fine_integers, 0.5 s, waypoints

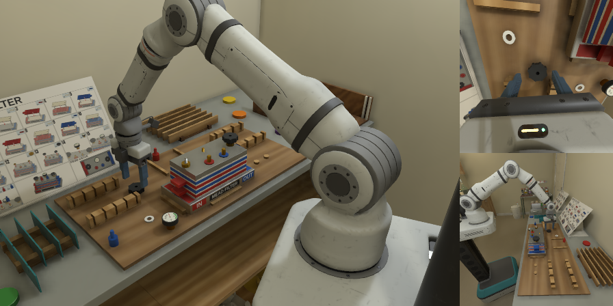R 645 -209 60, 0 0 -100, -97 24 0, 64. Base. Camera 55 580 703, 31 -81 -50, -93 -36 1
64476,-20866,6044,19340,-24691,29,6392,0,0,0

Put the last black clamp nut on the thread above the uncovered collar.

64230,-20682,3068,19446,-24605,27,6392,5,0,0
